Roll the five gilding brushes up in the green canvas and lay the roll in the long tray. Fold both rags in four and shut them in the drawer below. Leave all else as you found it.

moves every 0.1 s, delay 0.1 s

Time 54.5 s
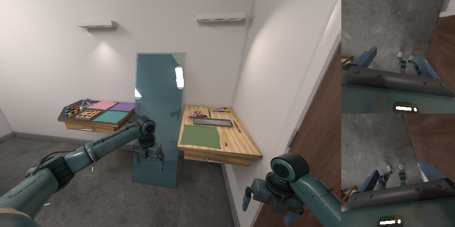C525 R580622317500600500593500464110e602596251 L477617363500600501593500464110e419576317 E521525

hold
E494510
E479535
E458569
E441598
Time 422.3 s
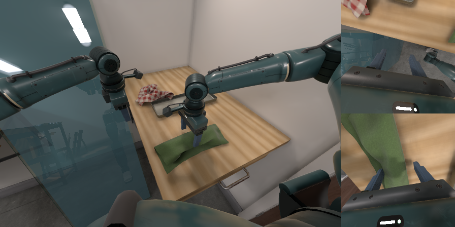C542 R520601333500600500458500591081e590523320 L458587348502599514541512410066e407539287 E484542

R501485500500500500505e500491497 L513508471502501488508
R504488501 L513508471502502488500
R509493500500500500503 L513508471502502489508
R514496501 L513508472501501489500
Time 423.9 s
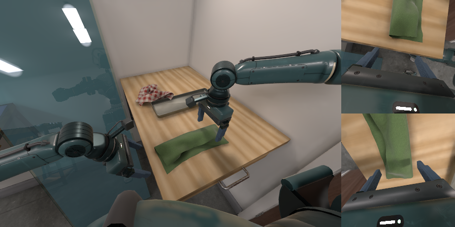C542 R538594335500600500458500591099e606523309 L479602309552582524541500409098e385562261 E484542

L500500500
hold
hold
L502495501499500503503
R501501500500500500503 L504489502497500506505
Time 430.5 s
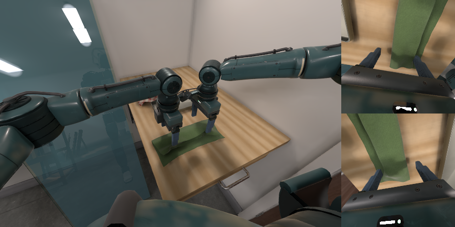C542 R533596347500600500458500591082e598522315 L500596332500600500541500409081e435544296 E484542

R503490494501501500485 L503490494501500500486
R504495492501501501500 L504495491502500501500
R504498490501500501481 L504499490502500501481
R505500489502500501500 L505500489502500501500
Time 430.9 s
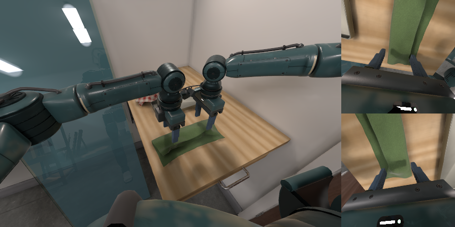C542 R534593343499600502459498591058e601521312 L502593329500600502541502409058e434542296 E484542

R505500489502500500480 L505500489501500501480e500496500
R505500490502500501500 L505500489501500501500
R505500490502500501480 L505500489502500501481
R505501489 L505501489502500501500
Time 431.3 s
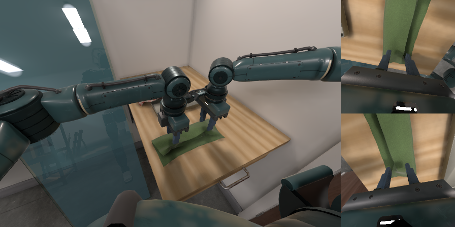C542 R536593339498600505459495591030e605522309 L504593324498600505541505409029e435541296 E484542

R505503487501500501481 L505502488502500501481
R506504487502500501500 L505504487
R506504488502500501491 L506505487502500501491
R505507490e507502494 L505508490
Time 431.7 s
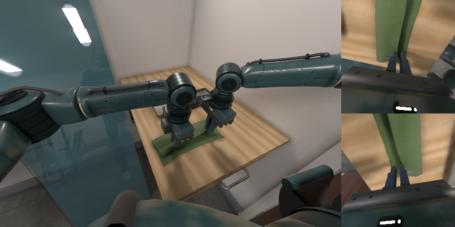C542 R539594334497600508459492591003e610524306 L506594319497600507541508409004e436541296 E484542

R504511492501500500500e503501497 L504510492
R502512495 L502511495500500500500
R501510497 L501510497
hold
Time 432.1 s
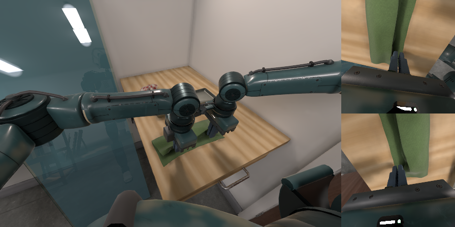C542 R540599331497600508459491591003e611525305 L508599317496600508541509409004e436544296 E484542

R500502500 L500502500
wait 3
R500501501 L500501500
R500504501 L500504501
R500507501 L500507501
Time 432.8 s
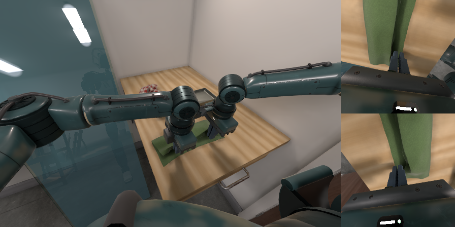C542 R540600332497600508459491591003e611525305 L508600317496600508541509409004e436544296 E484542

R499508501 L500508501
R499508502 L499509501
R499508503 L499509502
R498506505 L498506505
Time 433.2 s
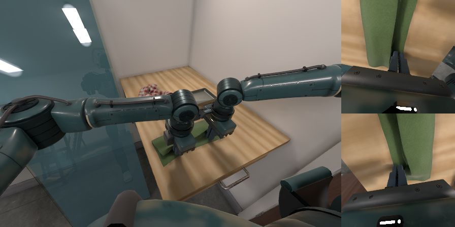C542 R540603332497600508459491591003e610526306 L507603317496600508541509409004e436546296 E484542

R497504507 L497503507
R497501506 L497501507
R498501504 L498501505
R499500503
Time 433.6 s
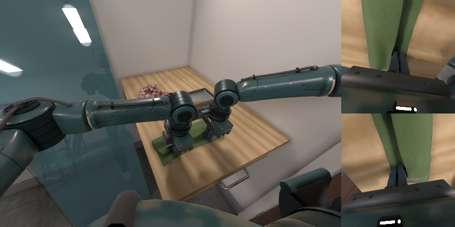C542 R539604334497600508459491591003e608526308 L506604320496600508541509409004e436547296 E484542

hold
R500500500
hold
hold
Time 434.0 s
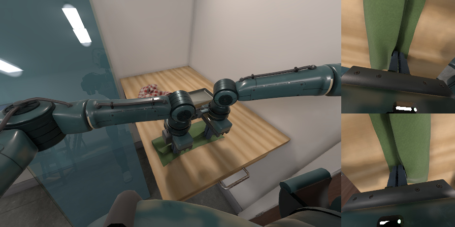C542 R538605335497600508459491591003e608526308 L506605320496600508541509409004e436547296 E484542

R500501500 L500501500
hold
R500501500 L500502500
R500501500
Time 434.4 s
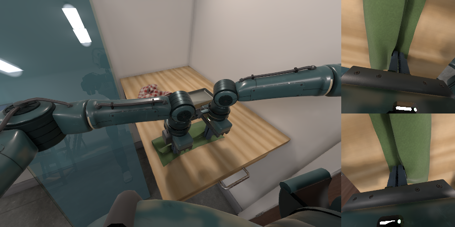C542 R538605335497600508459491591003e608527308 L506605320496600508541509409004e436547296 E484542

R500502500 L500502501
L500501501500500500497
R500501500499500500500 L500501500
R500501500499500500506 L500501500500500500505
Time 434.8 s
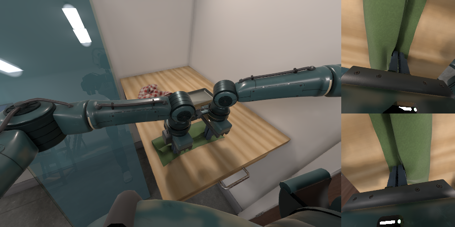C542 R538605335497600508459491591003e608527308 L506605320496600508541509409000e436547296 E484542

R500501500
R500501500500500500508 L500500499500500500510
L500500499
R500502499499500500506 L500500499499500500505
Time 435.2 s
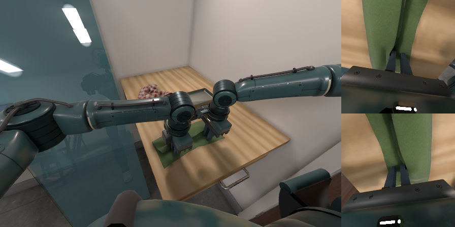C542 R538605335497600508459492591013e608527308 L506605320496600508541509409013e436547296 E484542

hold
R501501498499500500505 L501501499499500499505
hold
R501501499500500499505 L500501499500500500505
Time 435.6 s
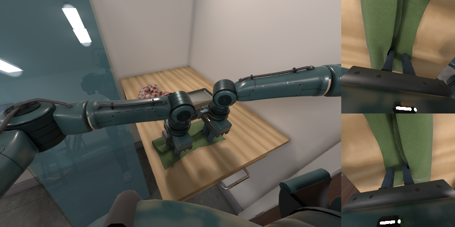C542 R538605335497600507459493591023e608527308 L506605320497600507541508409023e436547296 E484542

R501501499
R501502499499500500505 L500502499499500500506
R501501499499500500500
R501501499499500500505 L501501499499500500505
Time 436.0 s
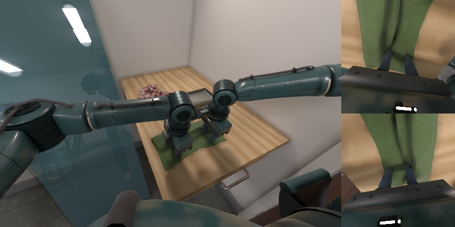C542 R539605335497600506459493591033e608527309 L506605320497600506541507409033e436548296 E484542

hold
R501501499500500500506 L500502499500500500505
hold
R501502499500500499505 L500501499500500500505
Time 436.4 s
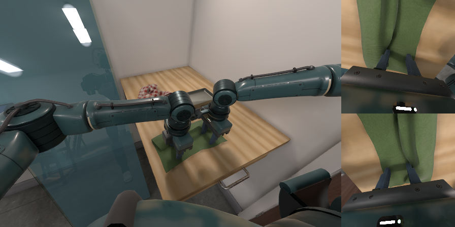C542 R539605334497600506459493591043e608527308 L507605319498600506541506409043e436548296 E484542

R501501499
R501501499499500500500
L500502500
hold
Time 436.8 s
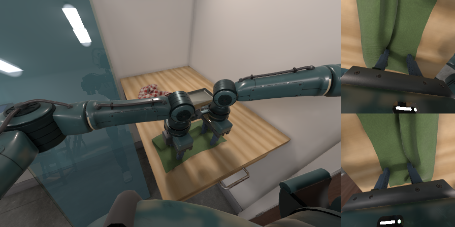C542 R539605334497600505459494591048e608527308 L507605319498600506541506409047e436548296 E484542

R500501500
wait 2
R500501499500500500505 L500501499499500500506
R501501499500500499500 L501501498
R501501498500500499510 L501502498499500500506
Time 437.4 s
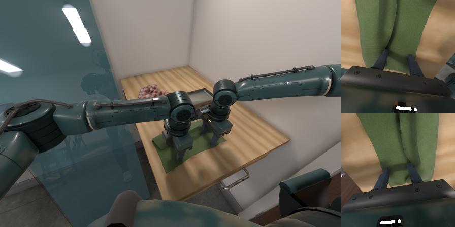C542 R539605334498600505459495591053e608527308 L507605319498600505541505409053e436548296 E484542

R501501498
R501501498500500500505 L501501499500500500506
L501501498
R501501499500500500505 L501501498500500500505
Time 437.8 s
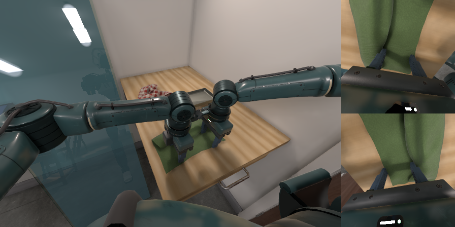C542 R539605333498600505459495591063e608527308 L507605318498600504541505409063e436548296 E484542

R501501498 L501501498
R501501498500500500506 L501501498500500500505
R501501498 L501501498
R500501499500500500505 L500501498499500500506
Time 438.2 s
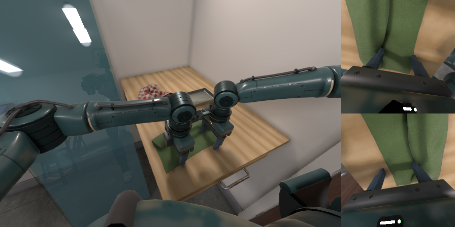C542 R540606332498600504459495591073e608527308 L508605317498600504541504409072e436548296 E484542

R501501498 L501501498
hold
L500501499
hold
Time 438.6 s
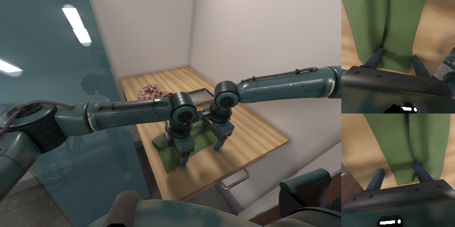C542 R540606332498600505459495591078e609527308 L508605317498600503541504409078e436548296 E484542

hold
hold
R501497498499500500496 L501498499500500500494
R501491497499500500494 L501495498500501500490
R500483498 L501490498
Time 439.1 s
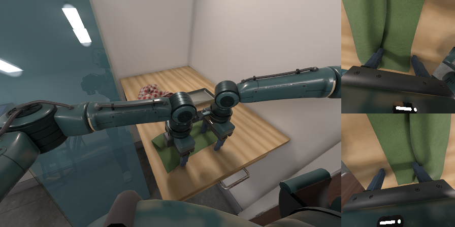C542 R540604331498600504459496591072e609527307 L508604316498600503541504409068e436548296 E484542

R501479499 L500486499500500500497
R502478501 L500485500
R503480504 L500485500500500500495
R506486511 L501485500
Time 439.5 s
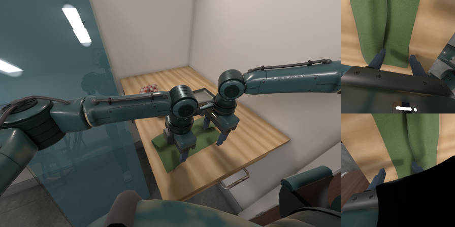C542 R541595331498600504459496591072e611525305 L508599316498600503541504409060e436545296 E484542

R509491517499500499497 L501485500501500500491
R511494520 L499489505503500501500
R511495520 L498493510505500502491
R511495520499500500500 L498495513506500503500
